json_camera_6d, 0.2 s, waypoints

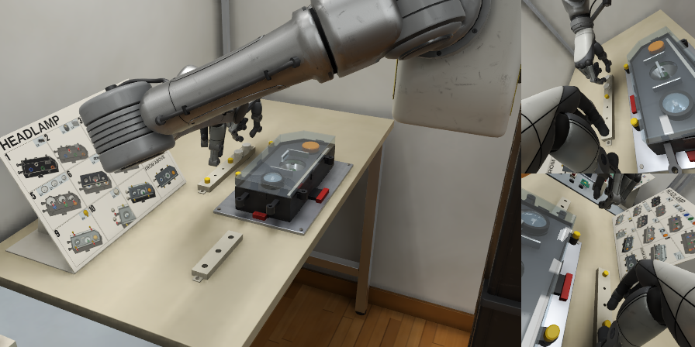R -38 -95 1477, 1 89 47, -73 32 -60, 13, tips 16 30 122, 18 72 123, 7 47 80, -11 44 71. L -97 -32 1243, 1 88 47, -7 47 -88, 14, tips 16 -30 122, 18 -72 123, 7 -47 80, -11 -43 71. Base. Camera 694, -1 -88 -47
{"right": {"position": [-0.038, -0.095, 1.477], "rotation": [0.678, 0.334, -0.654, -0.735, 0.324, -0.596], "gripper": 0.013, "thumb": [0.016, 0.030, 0.122], "index": [0.018, 0.072, 0.123], "middle": [0.007, 0.047, 0.080], "ring": [-0.011, 0.044, 0.071]}, "left": {"position": [-0.097, -0.032, 1.243], "rotation": [0.997, 0.025, -0.067, -0.071, 0.466, -0.882], "gripper": 0.014, "thumb": [0.016, -0.030, 0.122], "index": [0.018, -0.072, 0.123], "middle": [0.007, -0.047, 0.080], "ring": [-0.011, -0.043, 0.071]}, "base": [0.000, 0.000, 0.000]}

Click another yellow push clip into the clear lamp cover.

{"right": {"position": [-0.064, -0.087, 1.486], "rotation": [0.551, 0.389, -0.738, -0.835, 0.265, -0.483], "gripper": 0.014, "thumb": [0.016, 0.029, 0.122], "index": [0.018, 0.071, 0.123], "middle": [0.007, 0.047, 0.080], "ring": [-0.011, 0.044, 0.071]}, "left": {"position": [-0.096, -0.032, 1.242], "rotation": [0.997, 0.025, -0.067, -0.071, 0.467, -0.882], "gripper": 0.014, "thumb": [0.016, -0.030, 0.122], "index": [0.018, -0.072, 0.123], "middle": [0.007, -0.047, 0.080], "ring": [-0.011, -0.043, 0.071]}, "base": [0.000, 0.000, 0.000]}
